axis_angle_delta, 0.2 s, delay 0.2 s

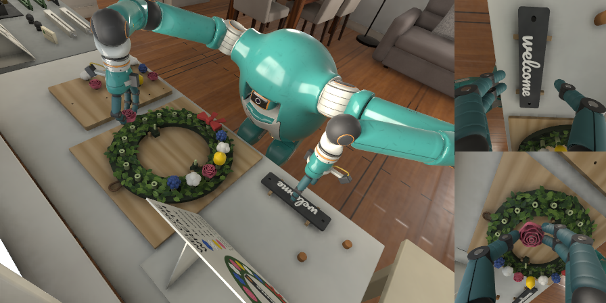R 605 -151 926, -1 1 -100, -80 -60 0, 34, tips 0 -25 145, 12 26 146, -12 26 147. L 339 319 844, -1 0 -100, 100 2 -1, 80, tips 0 49 146, 12 -48 147, -12 -48 147. Base. Camera 855 368 1413, -57 -37 -74, -68 71 16

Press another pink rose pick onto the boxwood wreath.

right position: 2.3 9.7 0.0; rotation: 0.03 -0.09 -1.00 3.4; gripper: 2.0; thumb: 0.0 3.0 -1.3; index: 0.0 -2.4 -0.8; middle: 0.0 -2.5 -0.9
left position: 0.0 0.0 0.0; rotation: -0.99 -0.11 0.03 0.1; gripper: 8.0; thumb: 0.0 0.0 0.0; index: 0.0 0.0 0.0; middle: 0.0 0.0 0.0
base: 0.0 0.0 0.0
